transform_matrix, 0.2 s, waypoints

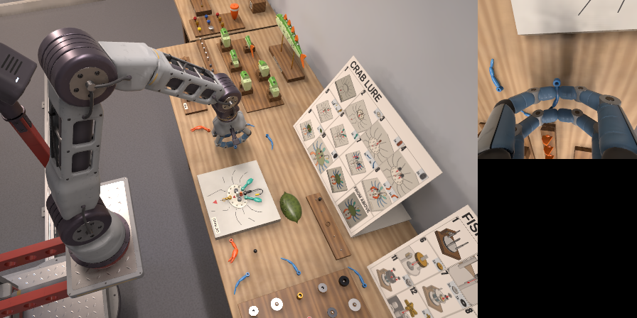R 779 169 26, 14 12 -98, -99 0 -14, 1, tips 18 -8 131, 18 9 131, -18 6 129, -18 -6 129. Camera 577 -514 929, 18 55 -82, 95 -30 1
matrix: 0.015 -0.990 0.137 0.779 -0.992 0.002 0.122 0.169 -0.122 -0.138 -0.983 0.026; gripper: 0.001; thumb: 0.018 -0.008 0.131; index: 0.018 0.009 0.131; middle: -0.018 0.006 0.129; ring: -0.018 -0.006 0.129

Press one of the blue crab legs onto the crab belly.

matrix: 0.015 -0.991 0.136 0.779 -0.993 0.002 0.122 0.169 -0.121 -0.137 -0.983 0.028; gripper: 0.000; thumb: 0.018 -0.005 0.129; index: 0.018 0.003 0.128; middle: -0.018 0.003 0.128; ring: -0.018 -0.003 0.128
